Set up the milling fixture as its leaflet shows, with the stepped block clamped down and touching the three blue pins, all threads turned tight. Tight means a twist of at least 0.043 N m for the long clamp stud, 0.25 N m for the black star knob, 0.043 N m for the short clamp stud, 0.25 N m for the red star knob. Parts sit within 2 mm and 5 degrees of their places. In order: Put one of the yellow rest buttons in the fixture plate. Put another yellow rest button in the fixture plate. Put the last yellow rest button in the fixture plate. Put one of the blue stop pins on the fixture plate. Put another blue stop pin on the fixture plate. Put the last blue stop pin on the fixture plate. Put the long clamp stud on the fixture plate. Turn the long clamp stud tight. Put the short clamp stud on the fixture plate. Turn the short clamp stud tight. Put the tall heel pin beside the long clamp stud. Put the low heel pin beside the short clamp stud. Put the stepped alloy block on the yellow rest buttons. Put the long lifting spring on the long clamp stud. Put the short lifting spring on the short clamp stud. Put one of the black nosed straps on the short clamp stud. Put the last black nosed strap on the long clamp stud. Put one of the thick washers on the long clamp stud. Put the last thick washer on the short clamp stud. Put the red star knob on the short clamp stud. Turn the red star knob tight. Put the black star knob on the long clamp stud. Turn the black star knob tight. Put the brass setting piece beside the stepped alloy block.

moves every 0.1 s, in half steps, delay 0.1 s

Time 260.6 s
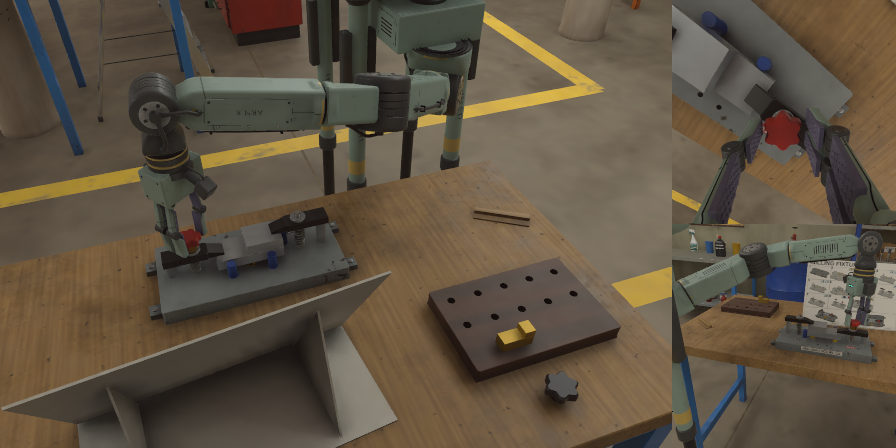C540 R432654426500600500445500416042e515611458

hold
hold
R499500498500506500500
R499500498500534500500
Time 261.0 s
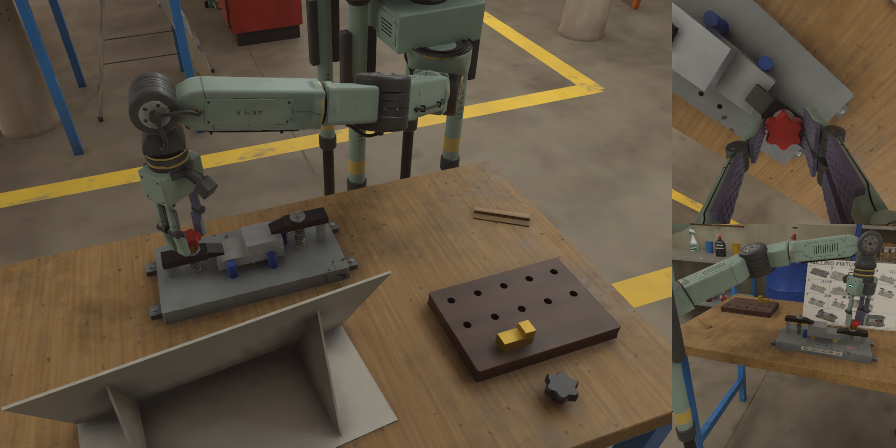C540 R432654426500600500445500416040e515611458

R497500499500566500500
R497500499500596500500
R497500499500612500500
R497500499500622500500
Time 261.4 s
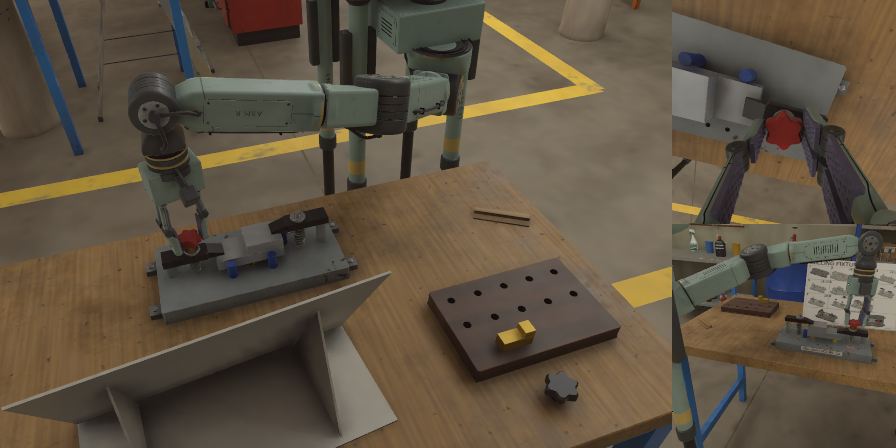C540 R432654426500600500411500454040e514612458

R497500499500622500500
R498500501500620500500
R498500501500620500500
R498500501500624500500
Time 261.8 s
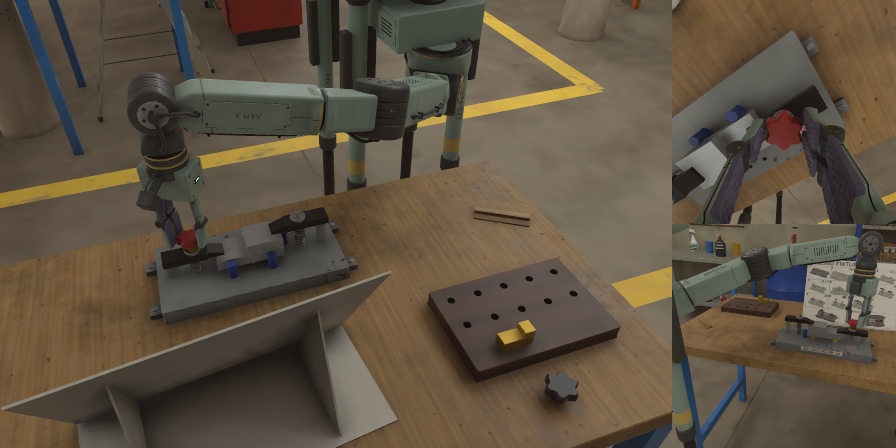C540 R432654426500600500407500536040e514614457

R500500500500624500500
R500500500500620500500
R500500500500620500500
R500500500500620500500
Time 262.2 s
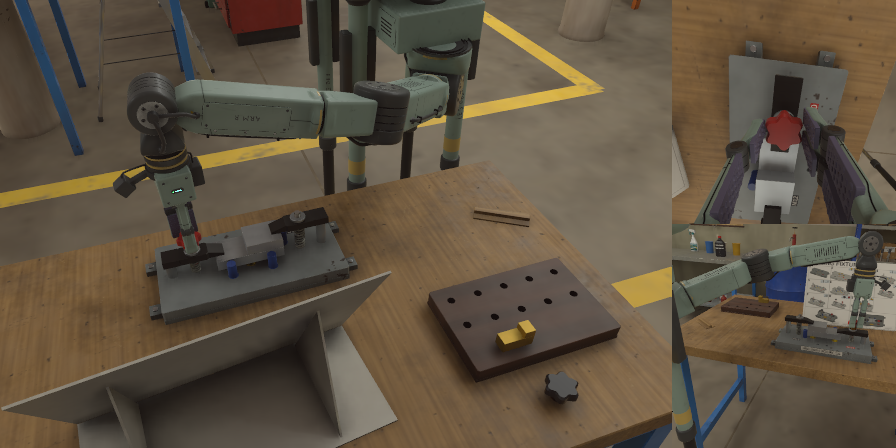C540 R431655426500600500467500594040e514616457

R500500500500624500500
R502500499500620500500
R502500499500622500500
R502500499500620500500
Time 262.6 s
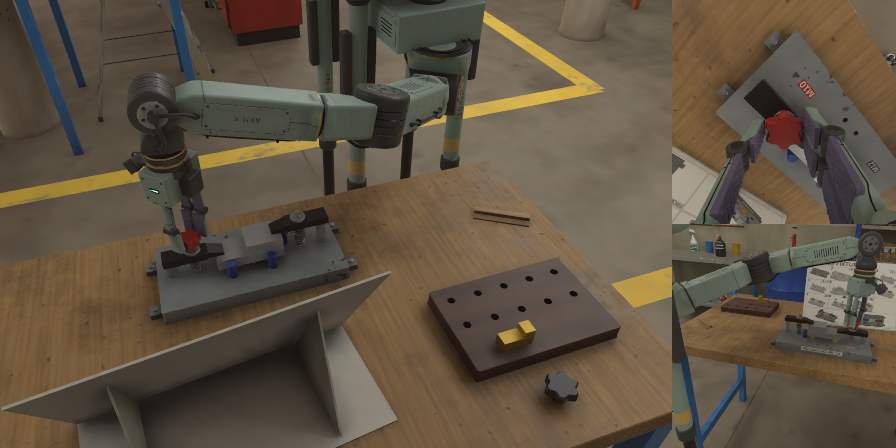C540 R432655426500600500551500586040e514617456

R502500499500622500500
R502500499500622500500
R501500497500622500500
R501500497500622500500
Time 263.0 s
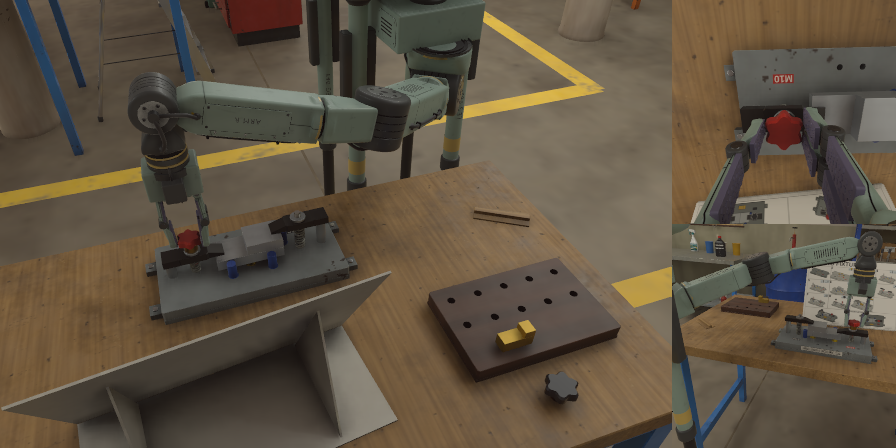C540 R432655427500600500598500518040e514618456

R501500497500620500500
R501500497500600500500
R501500497500580500500
R500500496500560500500
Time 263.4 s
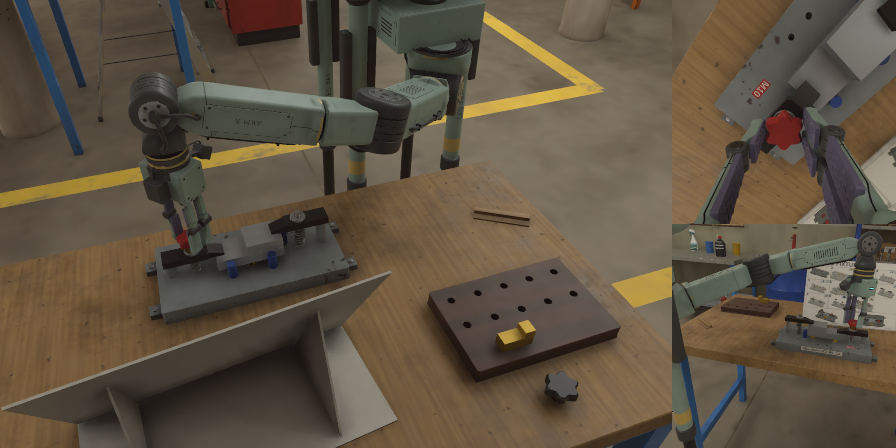C540 R432655426500600500584500445040e514619455

R500500496500550500500
R499500498500540500500
R499500498500532500500
R499500498500524500500
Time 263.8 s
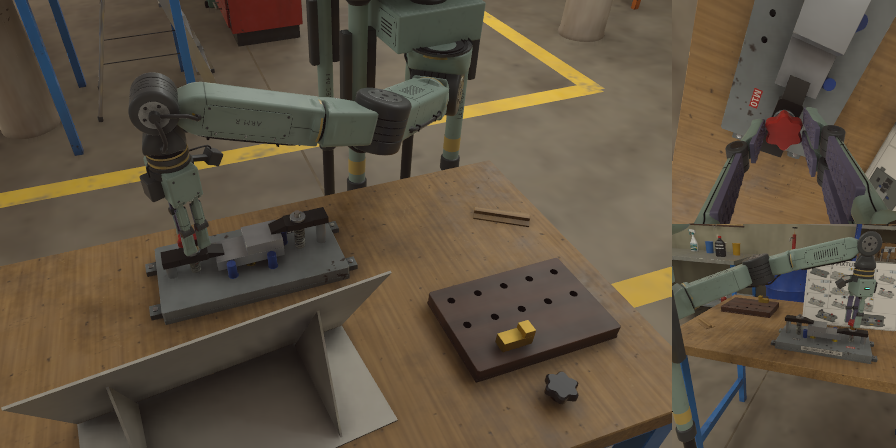C540 R432655426500600500562500421040e514619455

R499500498500518500500
R499500498500512500500
hold
hold
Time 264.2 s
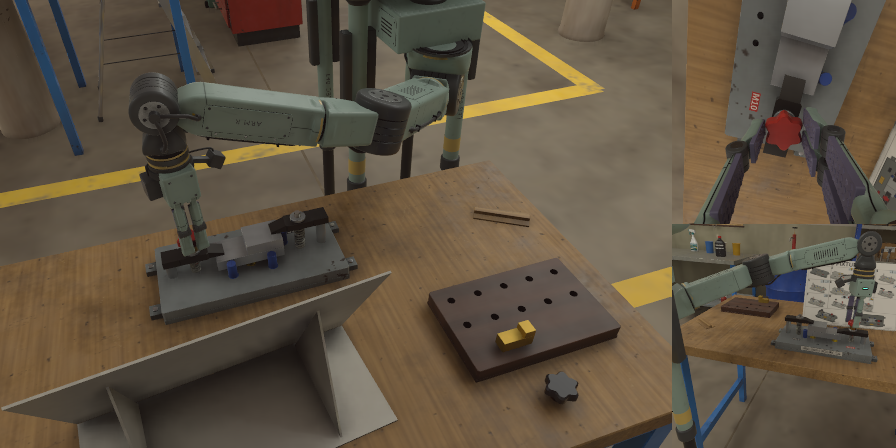C540 R432655426500600500553500415040e514619455

R499500498500502500510
R499500498500502500509
R499500498
hold
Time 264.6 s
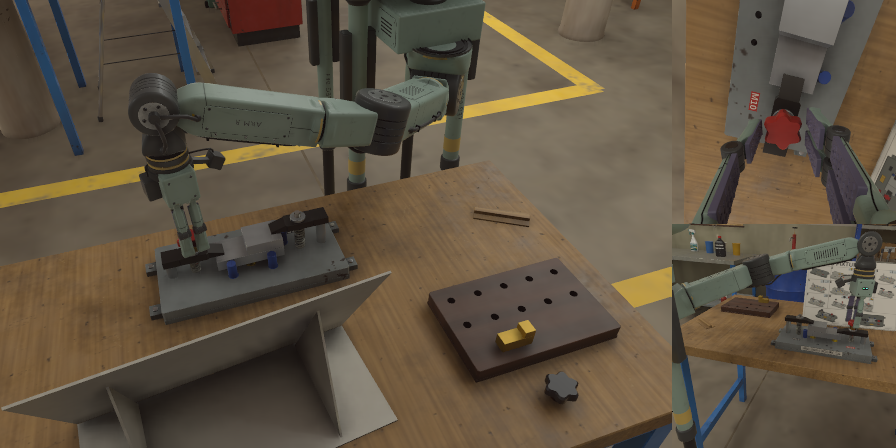C540 R432655426500600500553500415049e514619455

R500500500500496500500
R500500500500474500500
R500500500500450500500
R500498500500428500500
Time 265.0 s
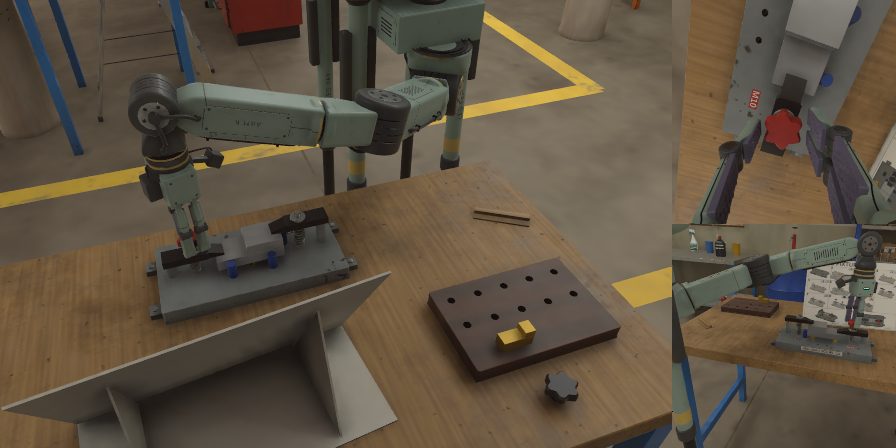C540 R432655426500600500562500422049e513619455

R501500502500416500500
R498500501500410500500
R498500501500414500500
R498500501500426500500
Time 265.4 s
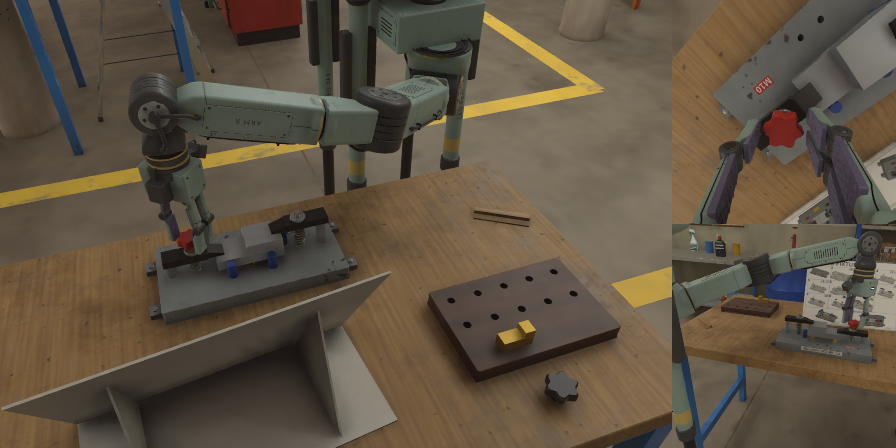C540 R432655426500600500595500470049e514619456

R500500500500444500480
R500500500500468500500
R500500500500488500500
hold
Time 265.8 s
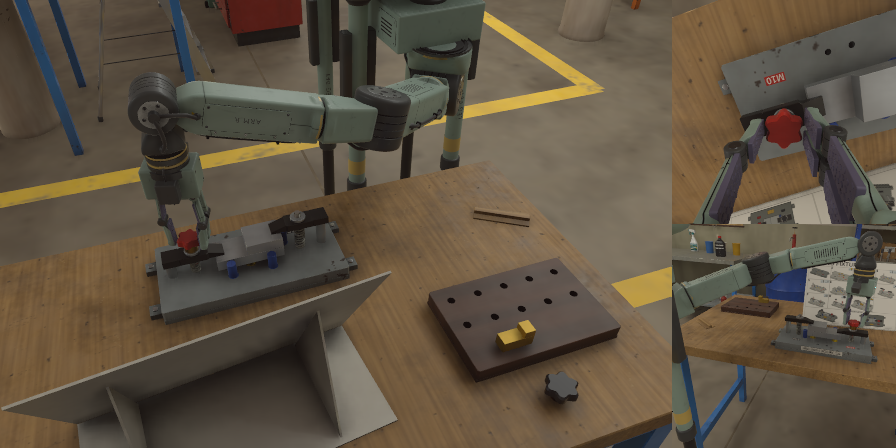C540 R432655426500600500600500503041e514618456

hold
hold
R500500500500502500500
R500500500500512500500
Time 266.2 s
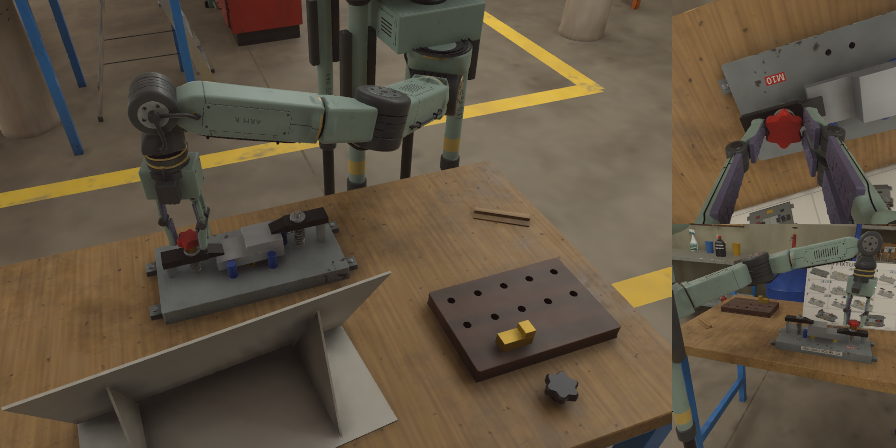C540 R432655426500600500600500503040e514618456

R500500500500524500500
R500500500500532500500
R500500500500534500500
R500500500500538500500
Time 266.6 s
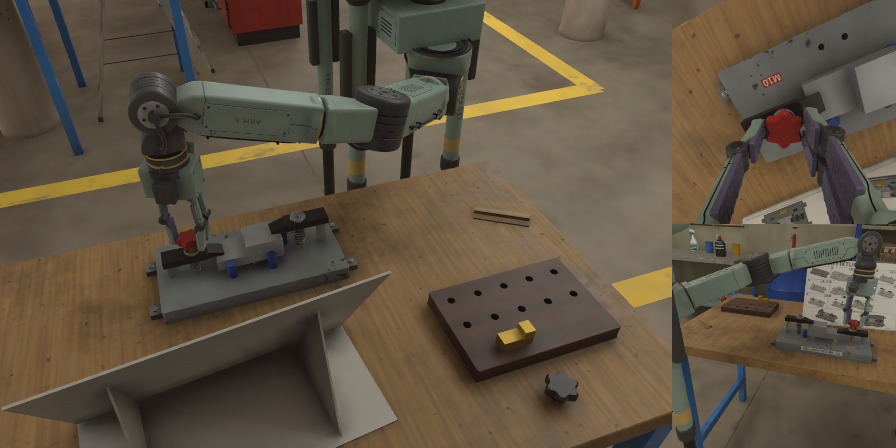C540 R432655426500600500599500489040e514618456

R500500500500542500500
R500500500500538500500
R500500500500534500500
R500500500500526500500
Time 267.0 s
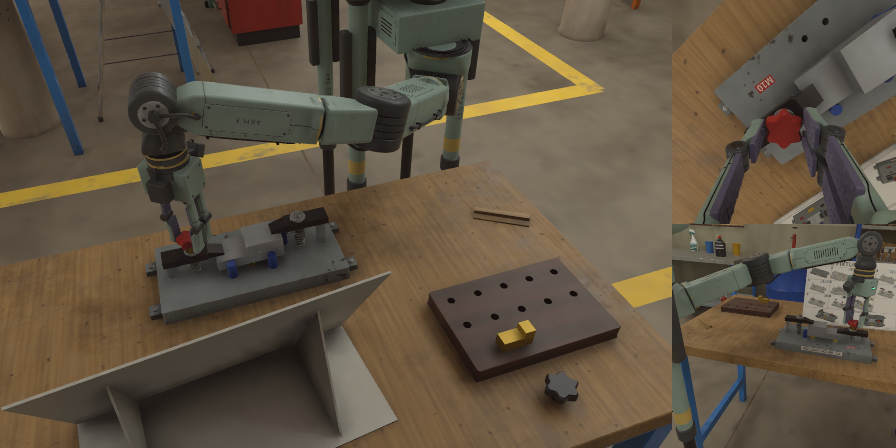C540 R432655426500600500593500464040e514618456

R500500500500520500500
hold
hold
hold
